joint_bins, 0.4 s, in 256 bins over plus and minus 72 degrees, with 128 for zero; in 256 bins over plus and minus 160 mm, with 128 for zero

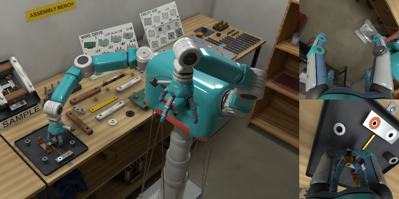R joints 66 57 -76 69 -91 74 -139, 541 -383 45, 0 0 -100, 96 -27 0, 23, tips 0 -17 124, 18 0 124, 0 19 123, -19 0 123. L joints 140 53 -102 59 -47 116 -54, 434 237 576, 0 0 -100, 0 -100 0, 126, tips 0 73 123, 73 0 123, 0 -73 123, -73 0 123. Torso joints 516. Base. Camera 1109 690 1240, -60 -51 -62, -68 73 6

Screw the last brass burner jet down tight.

128 128 128 128 128 128 128 29 128 127 127 126 128 128 128 122 128 132 128 128 128 128 128 128 128 128 128 255 128 128 128 128 128 128 128 128 128 128 128 128 128 128 128 128
